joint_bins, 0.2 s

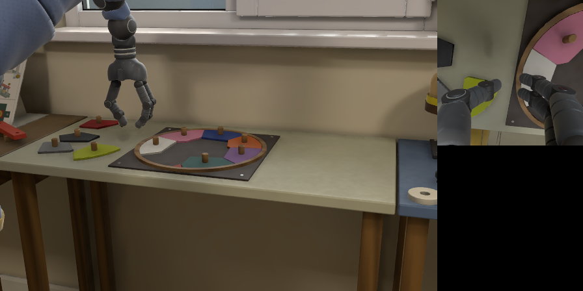R joints 124 6 -123 106 -55 24 -111, 687 94 76, 2 -2 -100, 48 -88 3, 30, tips 0 -27 176, 15 26 178, -15 26 178. Torso joints 592. Base. Camera -231 -1037 455, 72 63 -31, 65 -76 -2

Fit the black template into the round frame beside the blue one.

125 116 135 123 128 129 136 51 128 128 128 128 128 128 128 128 128 129 128 128 128
